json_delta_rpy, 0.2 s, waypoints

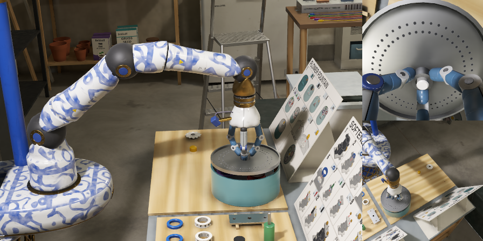R 626 -79 132, 0 0 -100, 22 97 0, 22, tips 0 -20 146, 16 10 146, -17 10 146. Base. Camera 375 -1635 879, 4 93 -38, 100 -7 -5

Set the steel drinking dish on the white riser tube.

{"arm": {"position": {"x": -1.3, "y": 0.0, "z": -10.3}, "rotation": {"roll": 0.0, "pitch": -0.1, "yaw": 0.0}, "grip": 0.05, "thumb": {"thumb_x": 0.0, "thumb_y": 15.1, "thumb_z": -7.2}, "index": {"index_x": -17.5, "index_y": -11.6, "index_z": -10.2}, "middle": {"middle_x": 20.6, "middle_y": -11.5, "middle_z": -12.0}}}
